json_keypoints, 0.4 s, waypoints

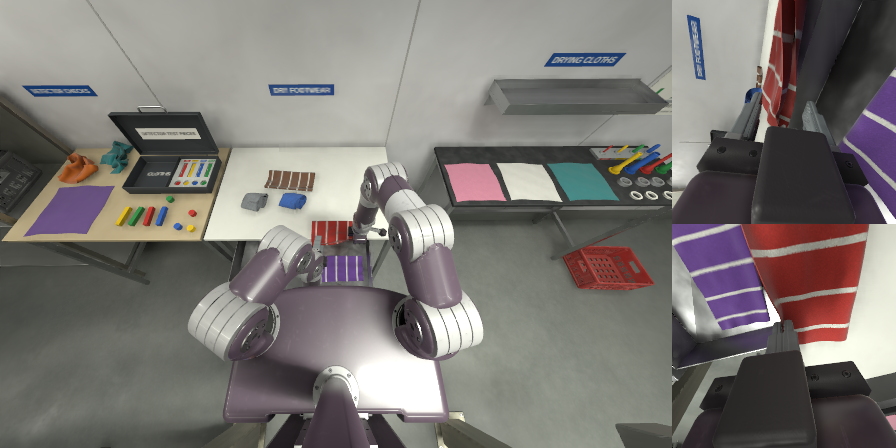R 445 -92 884, 13 3 -99, 99 0 13, 3. L 440 75 855, 98 -9 -19, -20 -7 -98, 60. Base. Head 0 60. Camera 10 0 1778, 50 0 -87, 0 -100 0
{"right": {"points": [430.1, -95.9, 1002.7, 433.6, -91.7, 882.2, 456.5, -91.7, 885.1]}, "left": {"points": [322.8, 85.3, 877.9, 432.2, 72.1, 816.0, 448.0, 77.9, 893.8]}, "base": [0.0, 0.0, 0.000], "head": [-0.001, 1.048]}

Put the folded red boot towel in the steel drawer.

{"right": {"points": [429.7, -96.3, 1003.1, 433.4, -92.1, 882.7, 456.1, -92.1, 885.6]}, "left": {"points": [324.8, 85.5, 879.8, 436.4, 72.7, 828.8, 447.8, 77.2, 885.1]}, "base": [-0.9, 0.1, 0.000], "head": [0.003, 1.048]}
